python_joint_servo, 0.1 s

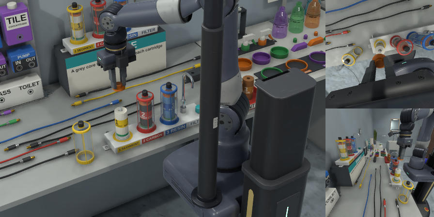R joints -37 10 95 0 75 -145, 340 216 1038, 0 0 -100, 5 -100 0, 23. Torso joints 461. Base. Camera -965 821 1949, 70 -41 -58, -52 -86 -2
arm.servo_j([-0.654, 0.182, 1.657, 0.002, 1.300, -2.536])
arm.gripper.move(0.023)
torso.move(0.461)
base.move(0.000, 0.000, 0.000)

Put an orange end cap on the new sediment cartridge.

arm.servo_j([-0.654, 0.188, 1.670, 0.002, 1.280, -2.537])
arm.gripper.move(0.001)
